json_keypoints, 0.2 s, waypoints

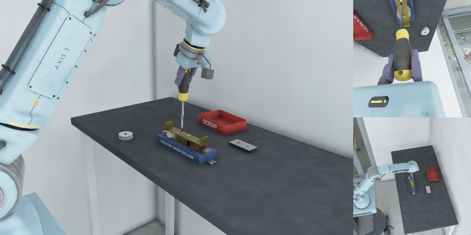R 572 94 214, -6 42 -90, -99 -10 2, 32. Base. Camera 9 -577 412, 60 73 -33, 77 -63 1
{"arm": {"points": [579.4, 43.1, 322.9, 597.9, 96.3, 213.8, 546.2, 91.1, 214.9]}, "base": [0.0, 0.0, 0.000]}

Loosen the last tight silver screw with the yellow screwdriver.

{"arm": {"points": [579.9, 43.4, 326.1, 583.3, 94.7, 217.3, 563.4, 92.7, 217.5]}, "base": [-0.2, 0.0, 0.000]}
